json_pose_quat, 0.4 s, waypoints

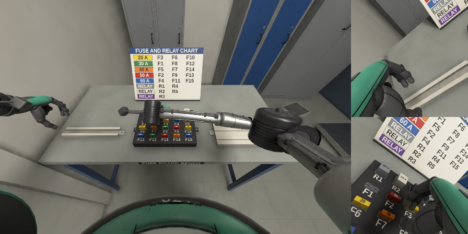R 449 80 91, 4 1 -100, 100 -6 4, 18, tips 14 30 124, 23 63 126, 6 63 125, -10 41 61, -22 40 56. L 385 447 184, 0 0 -100, -100 1 0, 47, tips 15 -15 124, 24 -78 126, 7 -78 125, -10 -40 66, -22 -39 60. Base. Head 0 49. Camera 90 0 555, 64 0 -77, 0 -100 0
{"right": {"position": [0.449, 0.080, 0.091], "rotation": [0.013, 0.728, 0.686, 0.018], "gripper": 0.018, "thumb": [0.014, 0.030, 0.124], "index": [0.023, 0.063, 0.126], "middle": [0.006, 0.063, 0.125], "ring": [-0.010, 0.041, 0.061], "little": [-0.022, 0.040, 0.056]}, "left": {"position": [0.385, 0.447, 0.184], "rotation": [0.002, -0.704, 0.710, 0.001], "gripper": 0.047, "thumb": [0.015, -0.015, 0.124], "index": [0.024, -0.078, 0.126], "middle": [0.007, -0.078, 0.125], "ring": [-0.010, -0.040, 0.066], "little": [-0.022, -0.039, 0.060]}, "base": [0.000, 0.000, 0.000], "head": [0.001, 0.852]}

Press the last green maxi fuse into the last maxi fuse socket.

{"right": {"position": [0.465, -0.067, 0.090], "rotation": [0.011, 0.722, 0.692, 0.011], "gripper": 0.019, "index": [0.023, 0.063, 0.125], "ring": [-0.010, 0.041, 0.065], "little": [-0.021, 0.039, 0.059]}, "left": {"index": [0.024, -0.077, 0.126], "ring": [-0.010, -0.040, 0.065], "little": [-0.021, -0.039, 0.059]}}
